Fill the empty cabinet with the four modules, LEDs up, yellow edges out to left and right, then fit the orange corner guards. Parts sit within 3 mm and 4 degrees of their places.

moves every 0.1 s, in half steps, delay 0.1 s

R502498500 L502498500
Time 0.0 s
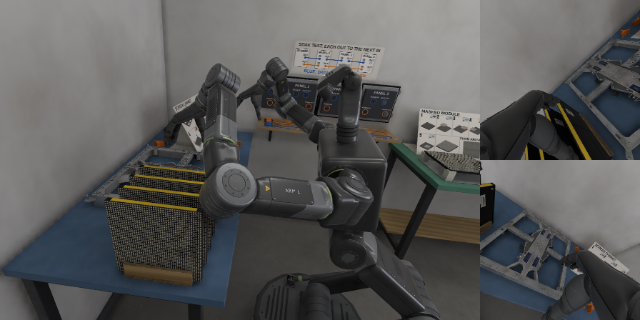C526 R511572517500600500403500523096t515488623i521606624m504606625r487607622l472604602e562571568 L467572434500600500597500477096t515512623i521394624m504394625r487393622l472396602e500566362

R504490499 L504490499
R506474499500500502500e505480497 L505474497500500502500e511470495
R507456496e511460495 L507454496e520446491
R507444496e513450493 L507440496e521436495
R503444497e508450492 L504444499e518440499
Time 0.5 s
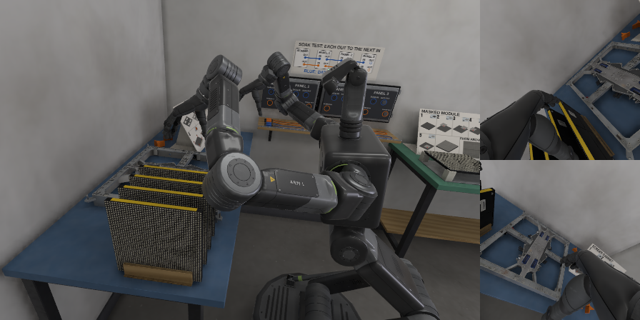C526 R512564517499600500403499523096t515488623i521606624m504606625r487607622l472604602e564564567 L468564433499600500597501477096t515512623i521394624m504394625r487393622l472396602e503557361

R498452500e509456494 L498456500e515448500
R498462500e511460495 L498462499e514454498
R498466500e514460498 L498466500e512454499
R498476499500500500500e515466500 L498476500500500500500e511462495
hold
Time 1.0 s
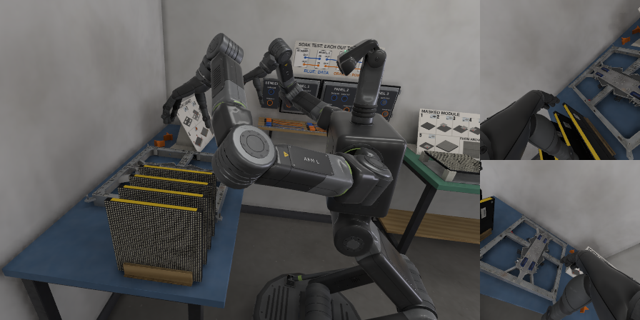C526 R512554517499600500403499523096t515488623i521606624m504606625r487607622l472604602e567553566 L467554434500600500597500477096t515512623i521394624m504394625r487393622l472396602e507544361

L500500498
hold
R502494500500500500500
hold
R503496497
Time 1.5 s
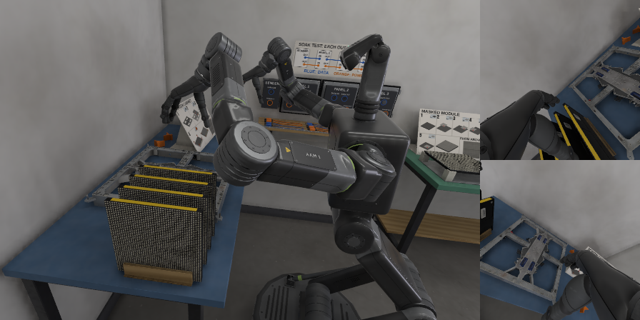C526 R511554517500600500403500523096t515488623i521606624m504606625r487607622l472604602e567553566 L467555434500600500597500477096t515512623i521394624m504394625r487393622l472396602e507544360

Rr500497501
Ri501500500m501500500r500476499l501488505
R502498500i502500500m502500500r501442481l505457504
Ri502500500r502442455l507438480
Rr503465451l505453456
